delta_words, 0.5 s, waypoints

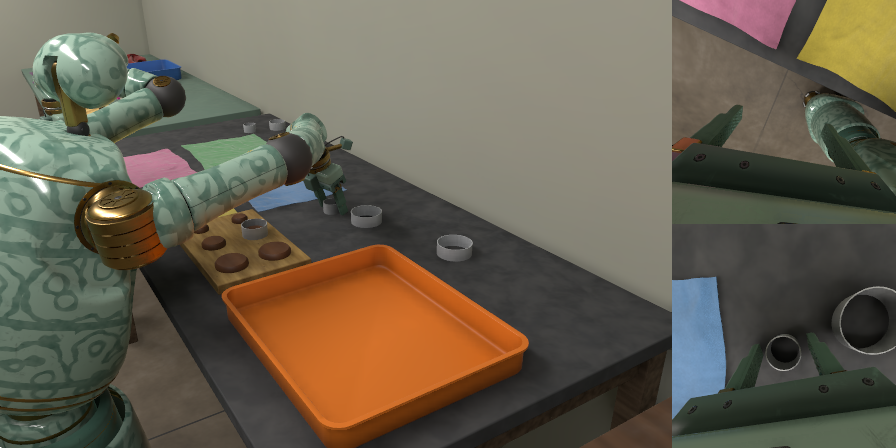R -30 590 1406, 25 94 23, 67 1 -74, 62. L -683 473 1488, 0 100 0, 64 0 -77, 110. Base. Camera 606, -2 41 91, 100 4 0

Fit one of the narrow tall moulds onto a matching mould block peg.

R left 1 close 6 L right 0
